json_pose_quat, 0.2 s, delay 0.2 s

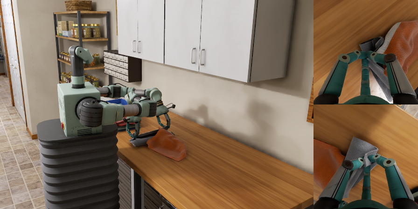R 380 176 57, 1 -18 -98, -10 98 -18, 7, tips 0 -3 147, 11 8 146, -14 12 146. L 628 219 66, 22 -40 -89, 2 -91 41, 0, tips 0 10 145, 7 -2 143, -4 -4 142. Base. Camera -187 -1480 765, 38 88 -28, 92 -40 1
{"right": {"position": [0.380, 0.176, 0.057], "rotation": [0.001, 0.052, -0.995, 0.089], "gripper": 0.007, "thumb": [0.000, -0.003, 0.147], "index": [0.011, 0.008, 0.146], "middle": [-0.014, 0.012, 0.146]}, "left": {"position": [0.628, 0.219, 0.066], "rotation": [0.209, 0.972, 0.034, 0.107], "gripper": 0.000, "thumb": [0.000, 0.010, 0.145], "index": [0.007, -0.002, 0.143], "middle": [-0.004, -0.004, 0.142]}, "base": [0.000, 0.000, 0.000]}

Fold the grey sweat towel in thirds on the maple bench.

{"right": {"position": [0.378, 0.176, 0.039], "rotation": [0.010, 0.037, -0.993, 0.113], "gripper": 0.015, "thumb": [0.000, 0.019, 0.132], "index": [-0.014, -0.008, 0.128], "middle": [0.011, -0.006, 0.128]}, "left": {"position": [0.633, 0.213, 0.044], "rotation": [0.246, 0.962, 0.015, 0.120], "gripper": 0.007, "thumb": [0.000, -0.006, 0.135], "index": [-0.012, 0.007, 0.129], "middle": [0.012, 0.007, 0.129]}}
